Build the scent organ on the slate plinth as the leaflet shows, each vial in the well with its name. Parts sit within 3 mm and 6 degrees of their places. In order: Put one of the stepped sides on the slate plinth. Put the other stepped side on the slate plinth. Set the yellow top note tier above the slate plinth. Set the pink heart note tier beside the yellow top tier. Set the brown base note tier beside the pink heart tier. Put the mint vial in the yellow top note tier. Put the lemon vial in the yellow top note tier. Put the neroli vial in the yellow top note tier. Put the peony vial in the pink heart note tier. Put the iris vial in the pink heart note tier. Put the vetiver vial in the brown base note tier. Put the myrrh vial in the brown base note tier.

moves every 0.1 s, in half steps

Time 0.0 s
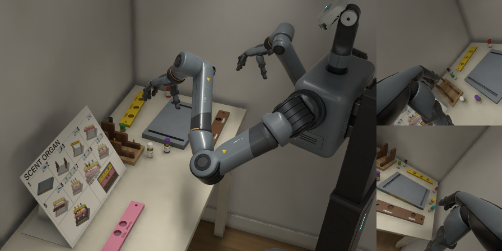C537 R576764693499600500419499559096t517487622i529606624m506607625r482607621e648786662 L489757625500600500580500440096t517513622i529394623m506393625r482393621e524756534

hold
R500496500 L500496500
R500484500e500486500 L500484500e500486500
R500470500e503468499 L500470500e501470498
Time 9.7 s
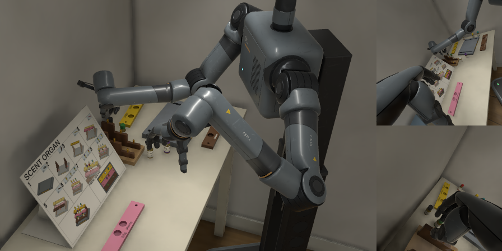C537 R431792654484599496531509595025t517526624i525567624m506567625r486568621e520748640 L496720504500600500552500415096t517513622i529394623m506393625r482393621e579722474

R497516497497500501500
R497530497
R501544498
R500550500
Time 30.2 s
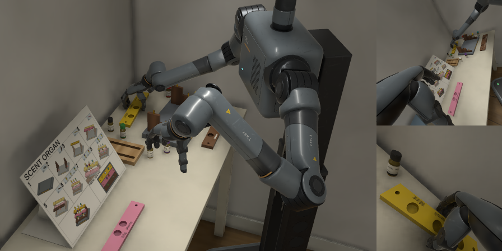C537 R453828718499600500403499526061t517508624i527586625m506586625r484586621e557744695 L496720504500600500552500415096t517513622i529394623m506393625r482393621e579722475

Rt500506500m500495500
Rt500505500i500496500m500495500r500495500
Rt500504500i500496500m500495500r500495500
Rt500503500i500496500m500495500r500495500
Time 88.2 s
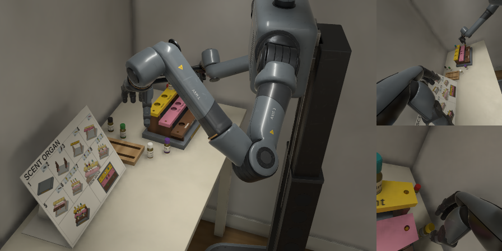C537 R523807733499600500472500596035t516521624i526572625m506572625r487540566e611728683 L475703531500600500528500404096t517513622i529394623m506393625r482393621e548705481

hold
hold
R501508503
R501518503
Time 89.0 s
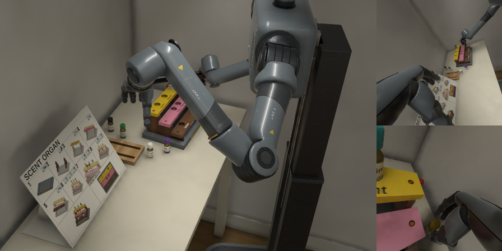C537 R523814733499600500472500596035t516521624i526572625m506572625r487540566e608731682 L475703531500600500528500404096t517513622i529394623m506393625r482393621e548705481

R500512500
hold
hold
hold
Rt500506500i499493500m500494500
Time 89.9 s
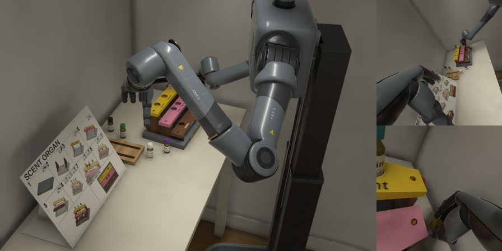C537 R523816733499600500472500596020t516528624i525564625m506565625r487540566e608731682 L475703531500600500528500404096t517513622i529394623m506393625r482393621e548705481

Rt500505499i499492499m500494499
Rt500501500i500497499m500494500
Rt501502500i500496499m500499500
Rt501509498i500494498m500498499
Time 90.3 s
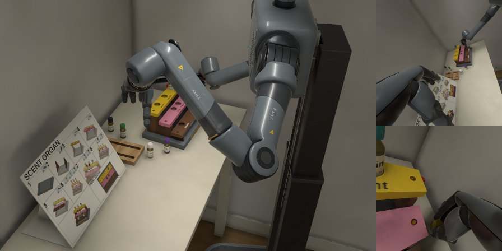C537 R523816733499600500472500596016t516527624i525560625m506560625r487540566e608731682 L475703531500600500528500404096t517513622i529394623m506393625r482393621e548705481

Rt502515496i499492498m500496497r500500497
hold
Ri499491497m500494497r500500497
R500492500m500494498r500500497
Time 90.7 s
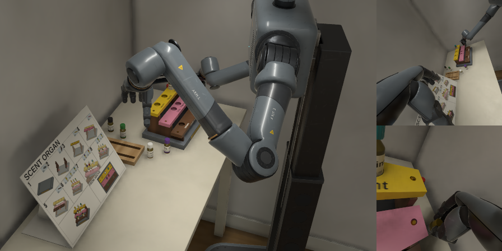C537 R523816733499600500472500596013t516530624i525559626m506560624r487540563e608731682 L475703531500600500528500404096t517513622i529394623m506393625r482393621e548705481

R500482500r500500497
R498458499m500495498e517486511
R494428498r500500497e525478517
R481400499500498500500t501514496e519478521
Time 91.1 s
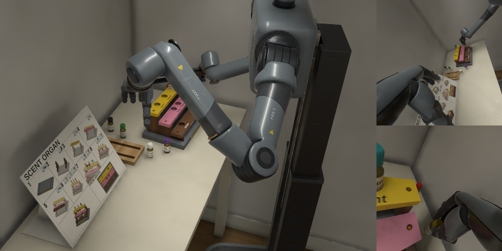C537 R522807733499600500472499596013t516529624i525559625m506560624r487540560e611728684 L475703531500600500528500404096t517513622i529394623m506393625r482393621e547705481

R463388500t502516496i499491497m500494498r500501497e504482526
R442388497500496500500t502517495i499490497m500494497e480492533
R421396493t502518495m500493497e455504535
R407410483498496499500r500501499e430514531
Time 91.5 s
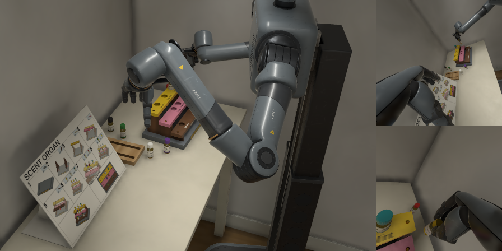C537 R511784732499600500470499595013t516530624i525559626m506560625r487541557e607727690 L476703531500600500528500404096t517513622i529394623m506393625r482393621e548705481

R397422472i499489496e412520528
R397440452501496498500t502513497i499491497m500495498r500501499e405522519
R402454433t502513496e406522506
R416466410500496500500t502515496m500494498e415522490
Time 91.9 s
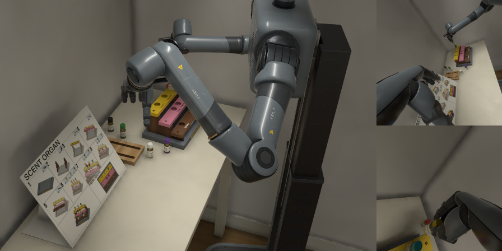C537 R489770722499600500467500595013t516530624i525559626m506560625r486542556e588731694 L475703531500600500528500404096t517513622i529394623m506393625r482393621e547705481

R437480391t502517495i499490496m500494497e431522478
R459494381500496500500t502518495i499489496m500493497e450522468
R479508374e469522461
R497528384499496502500e487522460
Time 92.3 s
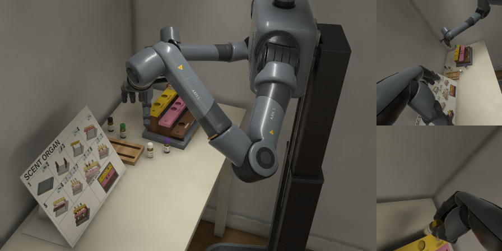C537 R479768696500600500465500594013t516530624i525559625m506559625r486542556e576736687 L475703531500600500528500404096t517513622i529394623m506393625r482393621e548705481

R506550405e500518463
R508558436498498499500
R504546469t502513496i499492497m500496498
R503530493
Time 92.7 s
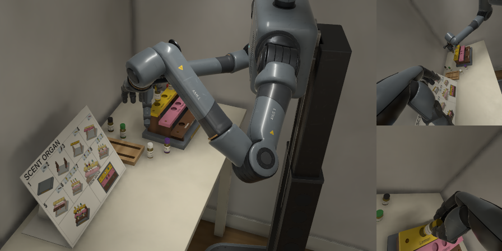C537 R480778681499600500464500593013t516530624i525559625m506559625r486542556e576739681 L475703531500600500528500404096t517513622i529394623m506393625r482393621e547705481

R500516500
R500506500m500495498
hold
hold
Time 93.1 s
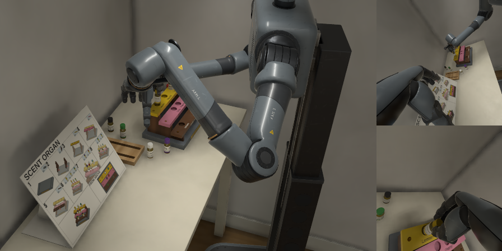C537 R480781681499600499464500593013t516530624i525559625m506560624r486542556e577739681 L475703531500600500528500404096t517513622i529394623m506393625r482393621e547705481

R500502500499500502500
R499506502500500504500
R500510504500500504500
R501512503
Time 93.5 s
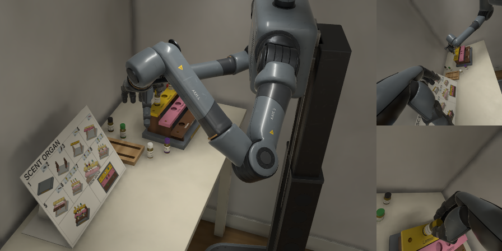C537 R480783681497600499464499593013t516530624i525559625m506560624r486542556e578739681 L475703531500600500528500404096t517513622i529394623m506393625r482393621e547705481

R500512500
R501510498
R500510500
R500512500
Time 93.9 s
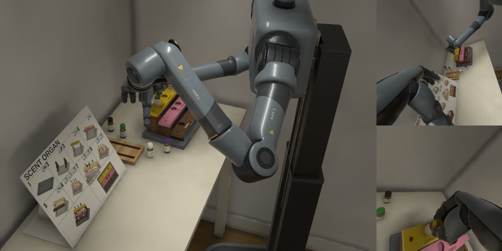C537 R480785681497600499464499593013t516530624i525559625m506560624r486542556e578739680 L475703531500600500528500404096t517513622i529394623m506393625r482393621e547705481

R500510500
R500508500
hold
Rt502514496
Rt502513497
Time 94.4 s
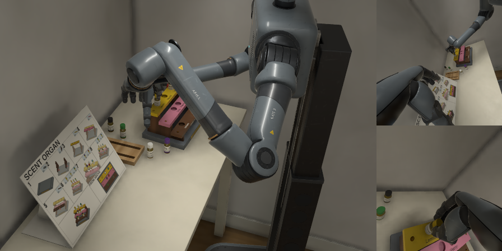C537 R480786681497600499464499593013t516530624i525559625m506560624r486542556e578739680 L475703531500600500528500404096t517513622i529394623m506393625r482393621e548705481

hold
Rt501508498i500495499m500497499
Rt500501500i500499500m500499500
R500500500t500499500i500501500m500501500
R500498500t500499500i500501500m500502500
R500496500t500498500i500502500m500503500
R500488500t500498500i500503500m500503500
R500474496t500493499i501510499m500507499r500499503
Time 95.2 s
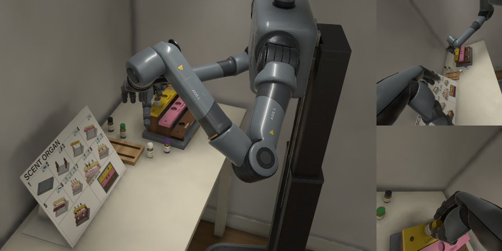C537 R480785681497600499464500593019t516527624i525562626m506563625r486542556e578739680 L475703531500600500528500404096t517513622i529394623m506393625r482393621e547705481

R498454480t501493500i501511499m500509500r500498506e489500500
R494452452500502500500t501496500r500497507e478504486
R490476411500504500500r500499506e464514461
R485504381501506498500i500501500r500500504e454518439
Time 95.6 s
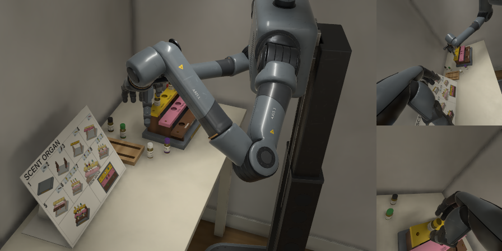C537 R479777670497600499465500594034t517521624i526572625m506572625r487540563e574741676 L476703531500600500528500404096t517513622i529394623m506393625r482393621e547705481

R484524374501506498500r500501503e451514431
R484542378501504498500r500500502e457510432
R489568393499504497500e463506434
R490586415499506497500e470502442
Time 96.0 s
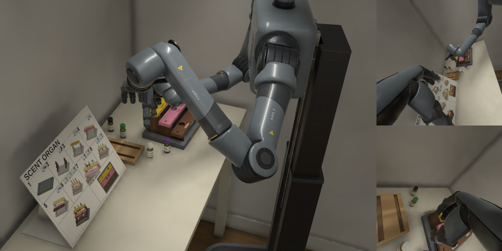C537 R476784647499600500468500595034t517521624i526572625m506572625r487540566e564743662 L475704531500600500528500404096t517513622i529394623m506393625r482393621e547705481

R493598445e477498456
R497592471498504499500e485498474
R501568487
R501540498
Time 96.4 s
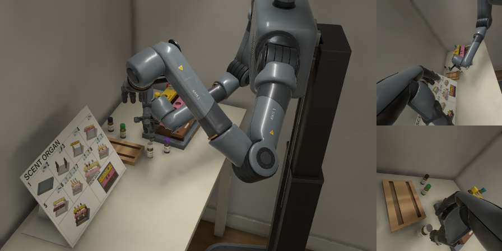C537 R475806636500600500472500596034t517521624i526572625m506572625r487540566e560743654 L475703531500600500528500404096t517513622i529394623m506393625r482393621e547705481

hold
hold
hold
hold
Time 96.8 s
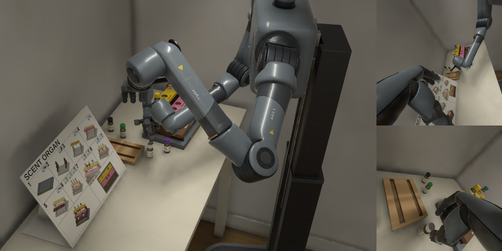C537 R475807636500600499472501596034t517521624i526572625m506572625r487540566e560743654 L475703531500600500528500404096t517513622i529394623m506393625r482393621e547705481

R499508502
R498518504
R499532502
R502542501
